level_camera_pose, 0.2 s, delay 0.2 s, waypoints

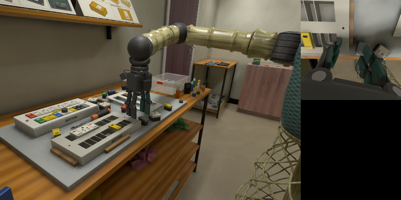R -32 274 634, 0 100 0, 74 0 67, 53. Base. Camera 1138, 2 34 94, 100 -5 0
R492568409500600500574500567053 B500500500

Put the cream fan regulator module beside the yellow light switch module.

R505569424501600500585499553053
